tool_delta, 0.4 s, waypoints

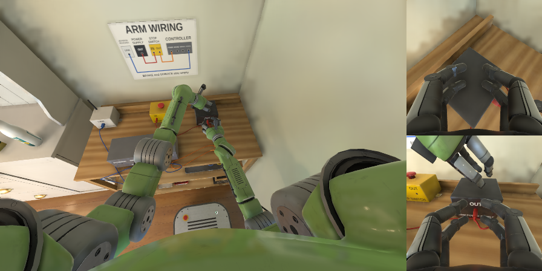R 36 630 491, -24 32 92, 97 -1 26, 23, tips 18 -20 146, 18 20 147, -18 19 147, -18 -19 147. L 21 603 606, 46 74 48, 73 0 -69, 28, tips 18 22 146, 18 -22 147, -18 -24 147, -18 23 147. Base. Camera 727, 0 84 53, 100 0 0

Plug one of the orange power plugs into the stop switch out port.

R515504473502475464499t500500500i500500500m500500500r500500500 L507499493500500500500t500500500i500500500m500501500r500499500 B500500500
